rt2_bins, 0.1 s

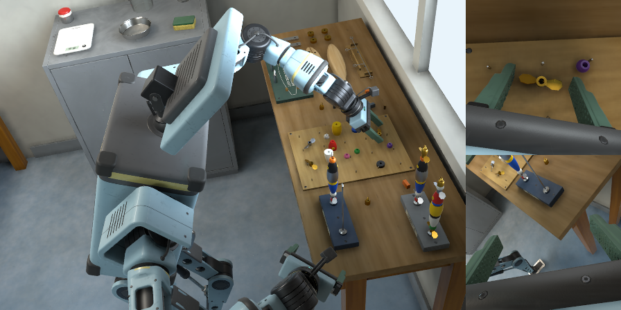R 419 -277 1071, 27 75 -60, 83 -50 -26, 110. L 669 329 892, 62 -8 -78, -16 -99 -2, 68. Base. Camera 392 -972 2126, -12 71 -70, 99 1 -15

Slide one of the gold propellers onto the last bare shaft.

0 128 128 128 128 128 128 0 128 128 127 128 128 128 97 128 128 128
